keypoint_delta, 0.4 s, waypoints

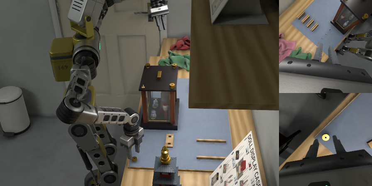R -96 1128 1259, 0 100 0, 62 0 79, 45. L 80 830 1978, 19 87 -46, -92 0 -38, 20. Base. Camera 1186, -3 54 84, 100 6 0

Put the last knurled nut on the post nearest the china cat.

R501528500499501500499501500 L500500500 B500500500
